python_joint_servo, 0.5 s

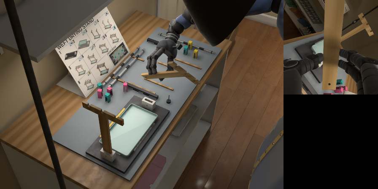R joints 98 73 -103 109 -31 49 99, 693 -264 183, -2 92 -40, 63 32 71, 34, tips 0 -28 175, 15 28 178, -15 28 177. Torso joints 625. Base. Camera 248 908 1318, 29 -64 -71, -91 -41 0
arm.servo_j([1.703, 1.272, -1.802, 1.902, -0.544, 0.854, 1.736])
arm.gripper.move(0.034)
arm.move_thumb(0.000, -0.028, 0.175)
arm.move_index(0.015, 0.028, 0.178)
arm.move_middle(-0.015, 0.028, 0.177)
torso.move(0.625)
base.move(0.000, 0.000, 0.000)

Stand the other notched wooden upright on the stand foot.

arm.servo_j([1.434, 1.281, -1.662, 1.928, -0.185, 0.829, 2.401])
arm.gripper.move(0.019)
arm.move_thumb(0.000, -0.005, 0.167)
arm.move_index(0.015, 0.010, 0.172)
arm.move_middle(-0.015, 0.009, 0.171)
torso.move(0.630)
